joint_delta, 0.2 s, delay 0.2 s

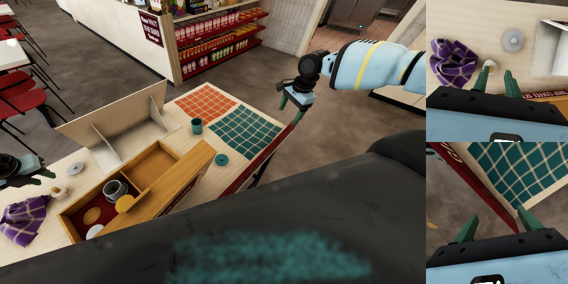R joints 118 62 -124 84 101 -72 -72, 484 -468 185, 0 1 -100, 100 1 0, 85. L joints 100 65 -111 87 -99 56 -136, 511 473 113, 24 5 -97, 30 -95 2, 34. Torso joints 502. Base. Head -17 52. Camera 107 -22 620, 59 -18 -78, -30 -96 0

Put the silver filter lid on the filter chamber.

L447409518366529430350500 B500500500 E499500
